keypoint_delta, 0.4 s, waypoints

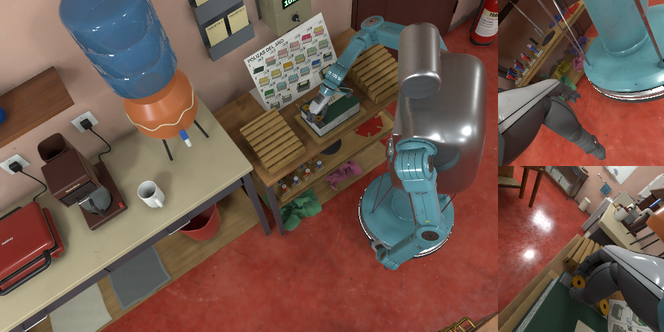R 46 1487 1020, 0 100 0, -84 0 -54, 21, tips 14 28 124, 24 63 125, 6 65 125. L 271 1921 536, 4 99 -14, 31 -14 -94, 96, tips 15 12 123, 21 -106 124, 4 -106 125. Base. Camera 2327, -15 87 48, 99 17 0

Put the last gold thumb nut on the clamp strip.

R500501500505500503497500498t500497500i500503500m500502500 L500500500t500500500 B500500500
